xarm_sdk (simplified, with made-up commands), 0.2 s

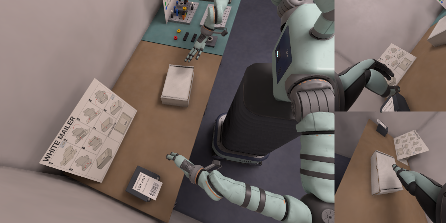R 416 -127 164, -6 -6 -100, 70 71 -9, 25, tips 47 87 62, 22 120 82, 4 129 85. L 442 453 172, 48 -14 -86, -80 34 -50, 26, tips 13 -21 104, 18 -59 105, 3 -59 105. Base. Camera 360 573 896, 20 -41 -89, -97 -21 -12
right.set_servo_cartesian([416.0, -127.2, 164.4, -175.0, 0.1, 135.1])
right.set_gripper_position(264)
right.move_thumb(46.7, 87.2, 62.3)
right.move_index(22.3, 120.2, 81.6)
right.move_middle(4.1, 129.4, 85.4)
left.set_servo_cartesian([442.0, 452.6, 171.9, -150.0, 3.1, -111.2])
left.set_gripper_position(272)
left.move_thumb(12.5, -20.6, 104.4)
left.move_index(17.6, -59.0, 105.3)
left.move_middle(3.4, -59.1, 105.3)
base.move(0.0, 0.0, 0.0)

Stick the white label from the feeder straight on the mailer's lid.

right.set_servo_cartesian([416.0, -127.3, 164.6, -175.0, 0.1, 135.1])
right.move_thumb(46.7, 87.2, 62.2)
right.move_index(22.7, 119.7, 82.1)
right.move_middle(4.1, 129.9, 84.8)
left.set_servo_cartesian([447.9, 505.3, 170.7, -144.2, 2.4, -106.9])
left.set_gripper_position(288)
left.move_thumb(12.6, -19.2, 104.6)
left.move_index(17.8, -60.3, 105.3)
left.move_middle(3.4, -59.2, 105.3)
